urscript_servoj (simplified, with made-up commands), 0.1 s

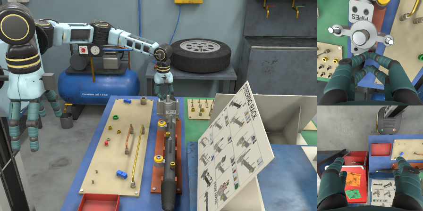R joints 29 120 -5 123 -53 97 116, 303 -364 411, 0 0 -100, 0 100 0, 112, tips 19 -66 131, 19 66 131, -19 66 131, -19 -66 131. L joints 75 54 -87 72 -95 78 -151, 540 366 120, 2 -1 -100, -98 -18 -2, 0, tips 18 4 129, 19 -6 131, -19 -5 130, -19 5 130. Torso joints 866. Base. Camera 593 -894 757, -5 88 -47, 100 6 0
right: servoj([0.5105, 2.1005, -0.0803, 2.1504, -0.9172, 1.6869, 2.0288])
right: rq_move(0)
right: set_thumb([0.019, -0.066, 0.131])
right: set_index([0.019, 0.066, 0.131])
right: set_middle([-0.019, 0.066, 0.131])
right: set_ring([-0.019, -0.066, 0.131])
left: servoj([1.3148, 0.9356, -1.5251, 1.2599, -1.6613, 1.3545, -2.6271])
left: rq_move(255)
left: set_thumb([0.018, 0.004, 0.129])
left: set_index([0.019, -0.006, 0.131])
left: set_middle([-0.019, -0.005, 0.130])
left: set_ring([-0.019, 0.005, 0.130])
set_torso([0.866])
set_base([0.000, 0.000, 0.0000])

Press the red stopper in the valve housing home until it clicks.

right: servoj([0.4960, 2.1026, -0.0649, 2.1435, -0.9134, 1.6887, 2.0295])
left: servoj([1.3240, 0.9320, -1.5294, 1.2637, -1.6673, 1.3762, -2.6210])
left: set_thumb([0.018, -0.018, 0.115])
left: set_index([0.019, 0.030, 0.103])
left: set_middle([-0.019, 0.029, 0.104])
left: set_ring([-0.019, -0.029, 0.104])
set_torso([0.865])
set_base([0.000, 0.000, -0.0004])
